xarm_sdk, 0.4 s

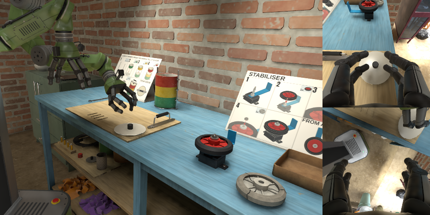R 368 -123 219, 2 4 -100, 93 -38 1, 126, tips 18 -74 147, 18 74 147, -18 74 147, -18 -74 147. L 576 -53 111, 54 -54 -64, -71 -71 0, 35, tips 19 26 147, 18 -26 147, -18 -25 147, -18 26 146. Base. Camera 688 -965 396, 3 95 -29, 100 -2 4
right.set_servo_cartesian([368.1, -122.8, 219.0, 179.6, -2.8, 67.8])
right.set_gripper_position(850)
right.move_thumb(18.4, -73.8, 146.7)
right.move_index(18.4, 73.7, 146.7)
right.move_middle(-18.4, 73.7, 146.7)
right.move_ring(-18.4, -73.7, 146.7)
left.set_servo_cartesian([575.6, -52.7, 110.9, -179.8, -50.0, -45.3])
left.set_gripper_position(237)
left.move_thumb(18.8, 25.6, 146.5)
left.move_index(18.4, -25.6, 146.7)
left.move_middle(-18.4, -25.3, 147.0)
left.move_ring(-18.4, 26.0, 146.3)
base.move(0.0, 0.0, 0.0)

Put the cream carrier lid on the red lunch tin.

right.set_servo_cartesian([368.1, -122.8, 219.0, 179.7, -2.7, 67.8])
left.set_servo_cartesian([585.1, -60.5, 80.7, -180.1, -50.1, -45.1])
left.set_gripper_position(240)
left.move_thumb(18.8, 25.8, 146.5)
left.move_index(18.4, -25.9, 146.6)
left.move_middle(-18.4, -25.5, 146.9)
left.move_ring(-18.4, 25.7, 146.2)
base.move(0.2, 0.0, 0.0)
